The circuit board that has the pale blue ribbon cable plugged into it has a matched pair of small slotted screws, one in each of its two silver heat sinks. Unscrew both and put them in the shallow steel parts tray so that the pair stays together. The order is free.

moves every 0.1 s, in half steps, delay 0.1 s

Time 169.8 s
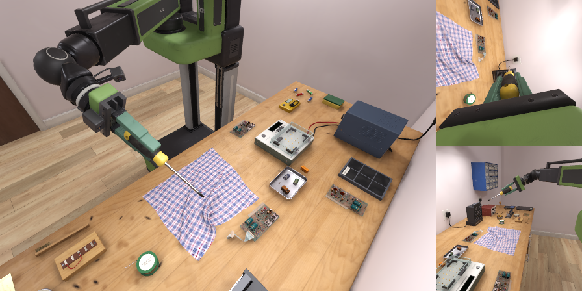C545 R467581328576547455536412470033e420550383

R421446514547552437500
R420446516547548435500
R419444520546546433500
R417444521546544430500
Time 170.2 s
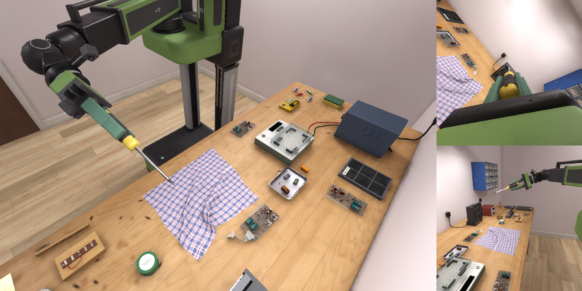C545 R453572331575534442490420440033e409550394

R417446524543542428500
R416446526542540425500
R415448527540536425500
R422452526534530431500
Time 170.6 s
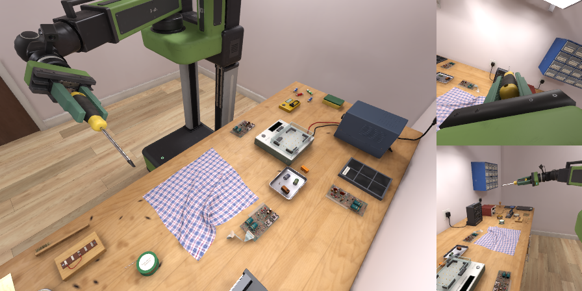C545 R439563335570520431445453431033e400550405

R433458522529524439500
R450466519522518452500
R464474516516514465500
R478484509508508480500
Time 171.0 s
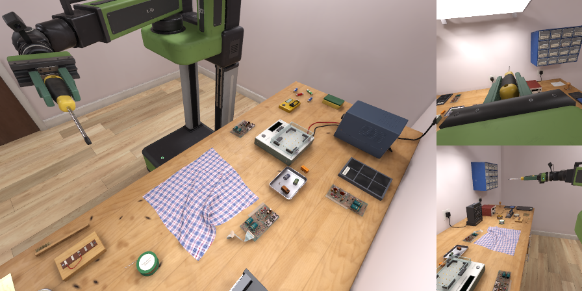C545 R426556339563509423424491436033e394550414

hold
hold
hold
hold
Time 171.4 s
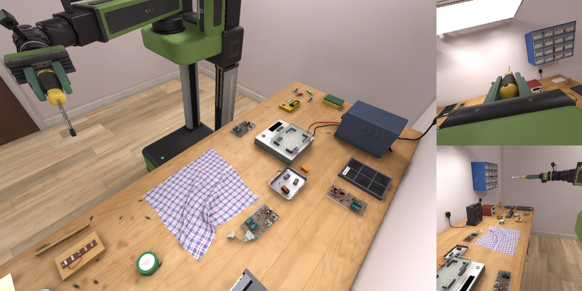C545 R423554340561506421421500439033e393550416

R500500500
R500506500
R500512500
R500520500e503520503
R500528500e503528503
R500538500e503536503
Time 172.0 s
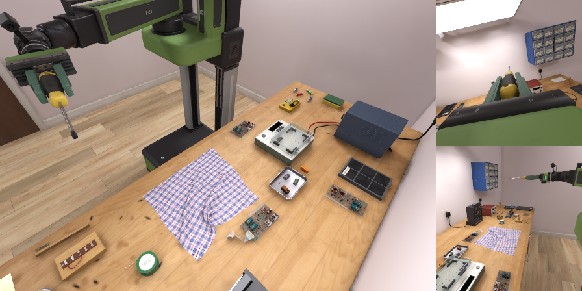C545 R423556340561506421421500439033e393552416

R500546500e503546503
R500554500e501552501
R500560500e501554501
R500566500e501556501
